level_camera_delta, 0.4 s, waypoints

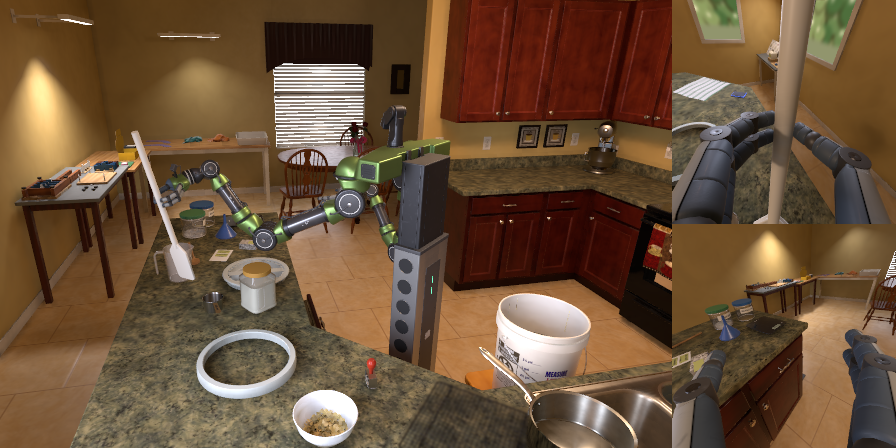R -29 697 2322, -77 19 61, 62 0 78, 126, tips 0 -75 146, 12 74 147, -12 74 147. L -625 497 1564, -31 33 -89, -95 0 32, 15, tips 0 16 144, 12 -16 146, -12 -16 146. Base. Camera 1859, 0 35 94, 100 -1 0

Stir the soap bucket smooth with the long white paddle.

R501500500503500503500 L560469625501554500485t500475488i500521491m500522490 B500500500
